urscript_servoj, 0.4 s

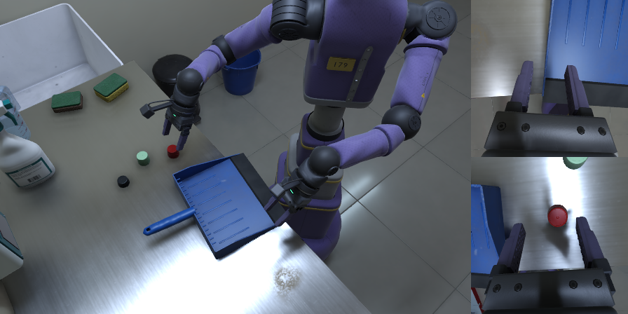R joints -24 42 41 116 -141 89 33, 240 -445 77, 31 -29 -90, -69 -72 0, 58. L joints 59 -6 -64 62 -137 58 5, 435 -158 79, 37 -50 -78, -81 -59 0, 36. Torso joints 464. Camera 831 -200 843, -58 -7 -81, -12 99 0
servoj([-0.4202, 0.7352, 0.7242, 2.0260, -2.4696, 1.5518, 0.5686]) # right
rq_move(38) # right
servoj([1.0220, -0.1066, -1.1251, 1.0904, -2.3853, 1.0051, 0.0938]) # left
rq_move(120) # left
set_torso([0.464])

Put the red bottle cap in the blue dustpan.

servoj([-0.4136, 0.7354, 0.7069, 2.0039, -2.4824, 1.5465, 0.5797]) # right
servoj([1.0208, -0.1232, -1.1311, 1.0541, -2.3881, 0.9875, 0.0847]) # left
